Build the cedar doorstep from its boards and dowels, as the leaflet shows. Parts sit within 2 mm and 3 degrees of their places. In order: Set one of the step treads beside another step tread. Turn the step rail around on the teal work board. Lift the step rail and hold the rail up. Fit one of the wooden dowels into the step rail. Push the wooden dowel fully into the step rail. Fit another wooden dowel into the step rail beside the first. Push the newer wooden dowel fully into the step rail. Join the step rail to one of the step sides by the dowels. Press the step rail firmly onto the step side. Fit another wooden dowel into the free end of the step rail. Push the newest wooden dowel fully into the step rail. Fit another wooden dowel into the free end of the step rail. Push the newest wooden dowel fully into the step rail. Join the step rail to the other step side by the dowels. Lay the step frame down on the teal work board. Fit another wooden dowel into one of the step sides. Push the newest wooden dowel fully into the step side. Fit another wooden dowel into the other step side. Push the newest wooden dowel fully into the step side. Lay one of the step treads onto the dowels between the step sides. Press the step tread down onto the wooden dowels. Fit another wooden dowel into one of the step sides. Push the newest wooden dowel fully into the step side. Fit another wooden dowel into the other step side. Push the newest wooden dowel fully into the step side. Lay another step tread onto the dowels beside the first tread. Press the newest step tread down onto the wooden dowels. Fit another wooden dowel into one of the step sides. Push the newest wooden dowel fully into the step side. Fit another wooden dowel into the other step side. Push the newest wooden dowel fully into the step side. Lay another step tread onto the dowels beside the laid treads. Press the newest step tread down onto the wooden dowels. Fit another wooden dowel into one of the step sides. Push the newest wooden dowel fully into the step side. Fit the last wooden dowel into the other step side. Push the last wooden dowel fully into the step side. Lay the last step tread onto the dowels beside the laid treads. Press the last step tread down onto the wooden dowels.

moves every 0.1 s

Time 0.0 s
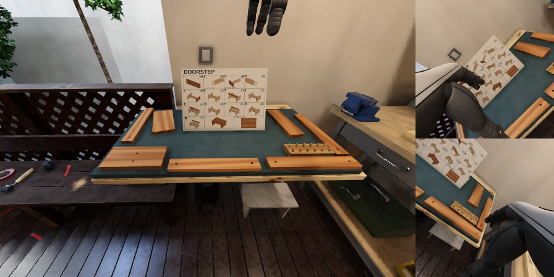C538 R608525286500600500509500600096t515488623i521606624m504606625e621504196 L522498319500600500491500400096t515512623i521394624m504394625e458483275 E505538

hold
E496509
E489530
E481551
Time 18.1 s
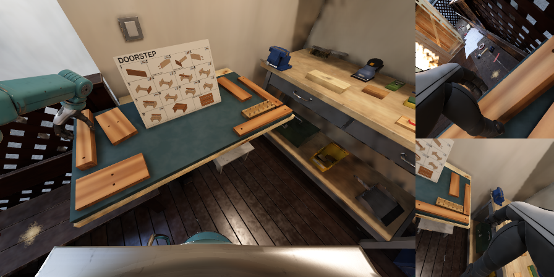C552 R602521308500600500500500600096t515488623i521606624m504606625e628504224 L367610347501600500587500549065t515493624i521414625m504414625e393540290 E500552

Lt501500500
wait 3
L500499500
hold
L500497500
L500490500
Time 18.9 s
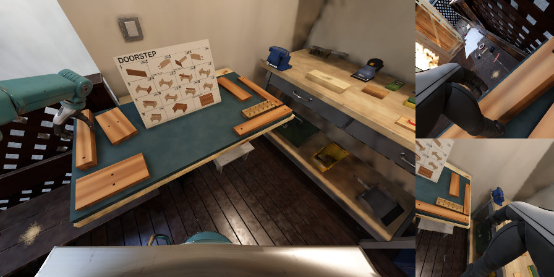C552 R602521308500600500500500600096t515488623i521606624m504606625e628504224 L367609347501600500587500549064t515493624i521414625m504414625e393540290 E500552

L500482500
L500473500
L500469500
L500473500
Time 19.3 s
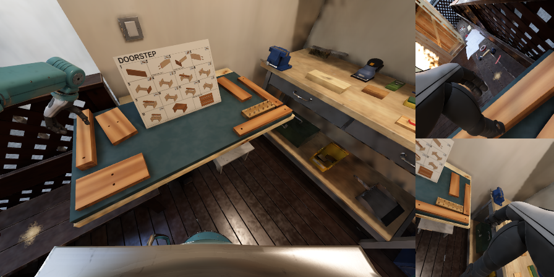C552 R602521308500600500500500600096t515488623i521606624m504606625e628504224 L367599347501600500587500549064t515493624i521414625m504414625e391535288 E500552

L500481500
L500490500
L500498500
hold
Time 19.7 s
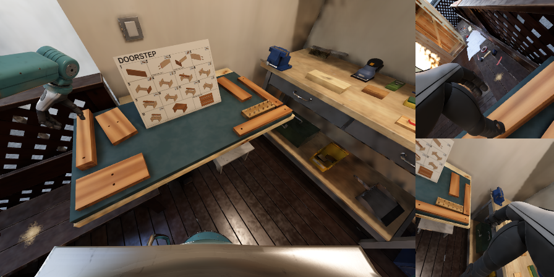C552 R602521308500600500500500600096t515488623i521606624m504606625e628504224 L367594347501600500587500549064t515493624i521414625m504414625e391532288 E500552

hold
hold
B501498502
B504492508
B508485517
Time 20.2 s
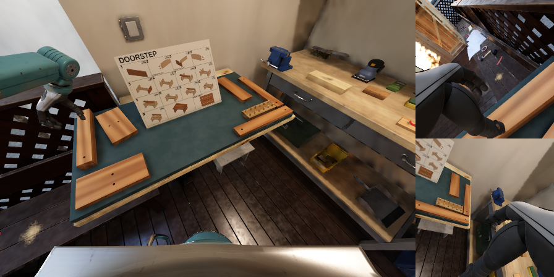C551 R602520308500600500500500600096t515488623i521606624m504606625e629504224 L367594347501600500587499549064t515493624i521414625m504414625e391533288 E500552

B512477527
B516469535
B521463542
B524457549
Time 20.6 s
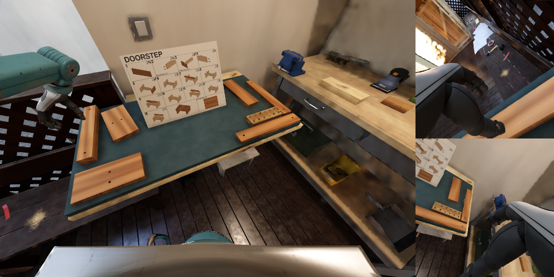C551 R602521308500600500500500600096t515488623i521606624m504606625e629504225 L367594347501600500587499549064t515493624i521414625m504414625e391533288 E500552

B527452555
B530448560
L500500500 B532445564
B534443567
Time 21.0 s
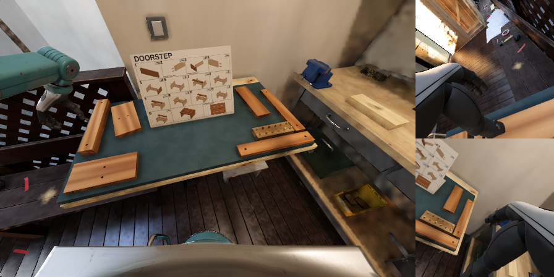C551 R602521308500600500500500600096t515488623i521606624m504606625e628504224 L367594347501600500587499549064t515493624i521414625m504414625e391533288 E500552

B535442569
B535442569
B534442567
B532444565
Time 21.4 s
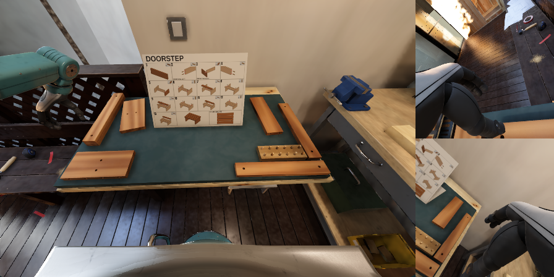C552 R602521308500600500500500600096t515488623i521606624m504606625e631504229 L367594347501600500587499549064t515493624i521414625m504414625e392533286 E500552

B530447562
B528451558
B526455552
B522461545
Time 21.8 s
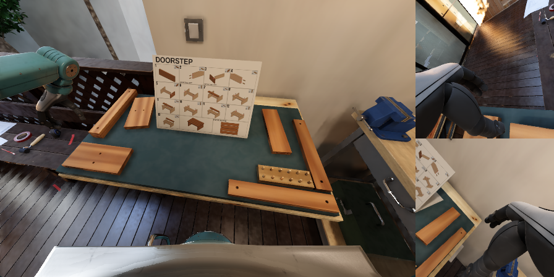C552 R602521308500600500500500600096t515488623i521606624m504606625e628504224 L367594347501600500587500549064t515493624i521414625m504414625e390533287 E500552

B518467538
B514474530
B510481521
B506489512
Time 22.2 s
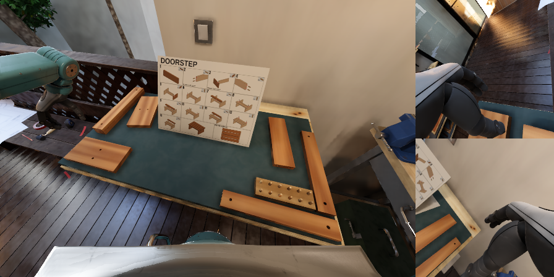C552 R602521308500600500500500600096t515488623i521606624m504606625e628504224 L367594347501600500587500549064t515493624i521414625m504414625e390533287 E500552

hold
hold
B500500500
R501501500
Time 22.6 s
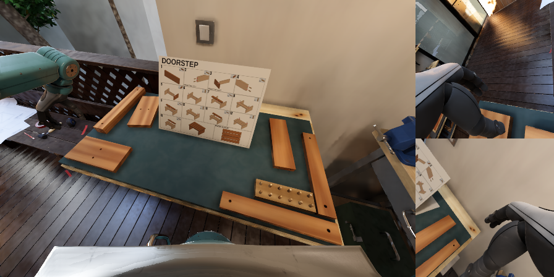C551 R602521308500600500500500600096t515488623i521606624m504606625e629504224 L367594347501600500587499549064t515493624i521414625m504414625e391533288 E500552

R505503502500499500500
R508505502500497501500
R511508502500495501500
R516514503499494501500
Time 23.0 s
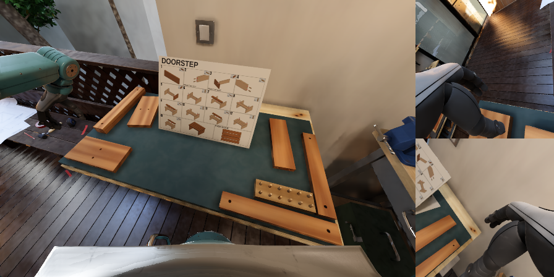C552 R605523309499600500496500600096t515488623i521606624m504606625e630508225 L367594347501600500587500549064t515493624i521414625m504414625e391533288 E500552

R519519506499492501500e511530511
R519524508499490501500e512537516
R518529510499487501500
R515535512499485501500
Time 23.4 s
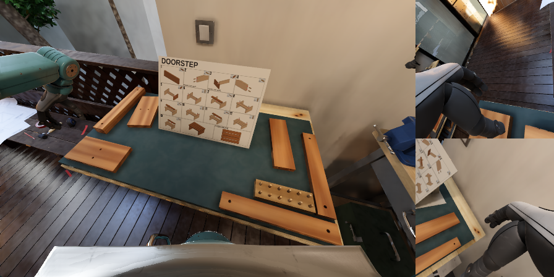C552 R612531311498600499484501599096t515488623i521606624m504606625e635523231 L367594347501600500587500549064t515493624i521414625m504414625e391533288 E500552

R511541515499483501500
R504545518498481501500e499546530
R496547521498479500500e494542529
R488547522499477500500e489543533
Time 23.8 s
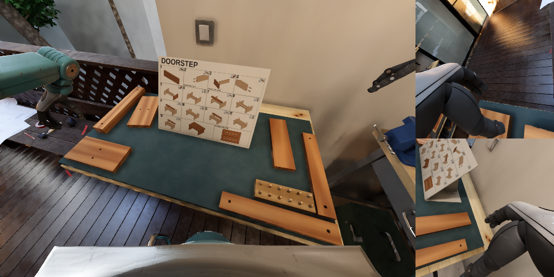C552 R615551319496600495454503589096t515488623i521606624m504606625e635544244 L367594347501600500587500549064t515493624i521414625m504414625e391533287 E500552

R480546523500475500500e484543537
R473544524500474500500e479538538
R466539524501474500500e475534538
R462534522502475500500e473529536
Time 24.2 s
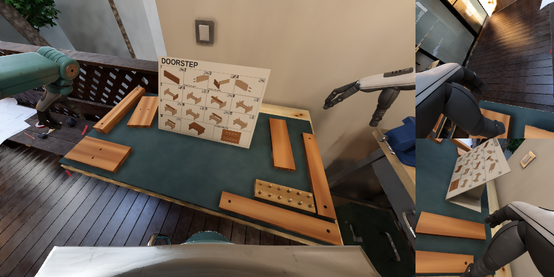C552 R604570330498600494424502565096t515488623i521606624m504606625e626561260 L367594347500600500587500549064t515493624i521414625m504414625e391533287 E500552

R460529520502475500500e472524533
R461523517503477500500e472519530
R464518514503480500500e474515525
R468514510503483499500e477511521
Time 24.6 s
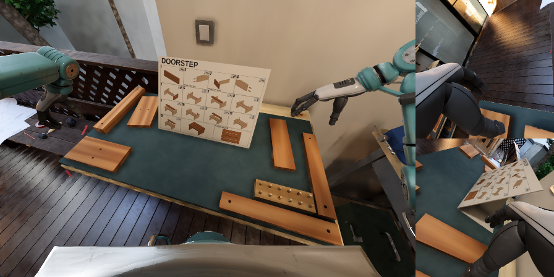C552 R588581337499600497407500536096t515488623i521606624m504606625e614569273 L367594347501600500587500549064t515493624i521414625m504414625e391533287 E500552

R474510508502486499500e481507516
R481506506501490500500e486504512
R489503503501494500500
R495501501
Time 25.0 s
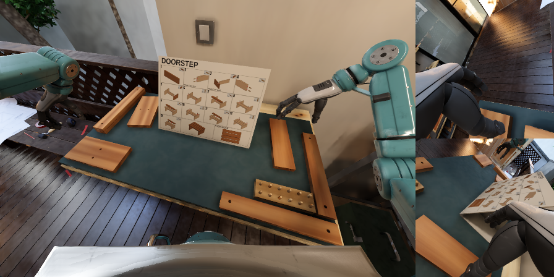C552 R579584340500600500402500521096t515488623i521606624m504606625e608571278 L367594347501600500587500549064t515493624i521414625m504414625e391533287 E500552

hold
hold
R500508500t500502501i500498501m500498500e504501495
R500517500t500505501i500495501m500495500e508501491
